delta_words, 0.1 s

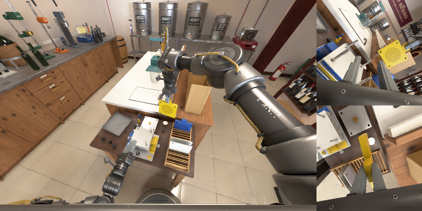R 66 476 512, 0 100 0, 43 0 90, 13. L -154 614 280, 25 5 97, 71 -69 -15, 36. Base. Head 0 46. Camera 1616, 0 72 70, 100 0 0

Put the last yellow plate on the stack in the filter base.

R left 54 up 2 near 37 cw 20 close 13 L right 5 up 31 tipaway 6 cw 1 tipleft 18 B500500500 E500500
